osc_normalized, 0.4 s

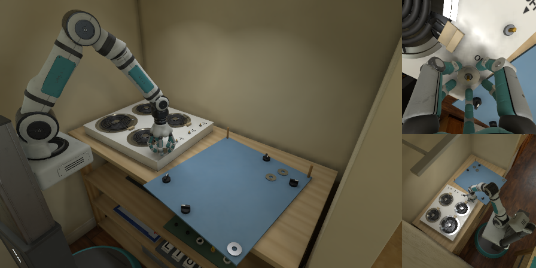R 485 -179 81, 0 1 -100, -35 -94 -1, 56, tips 0 -36 146, 35 -11 146, 21 29 146, -21 29 146, -35 -11 146. Base. Camera -267 -853 761, 74 44 -51, 53 -85 2

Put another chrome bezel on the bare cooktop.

[-0.010, -0.018, 0.101, 0.000, 0.000, 0.000, 0.22, 0.000, -0.016, 0.000, 0.011, -0.005, -0.002, 0.002, 0.009, -0.002, -0.013, 0.009, -0.002, -0.011, -0.006, -0.002, 0.000, 0.000, 0.000]
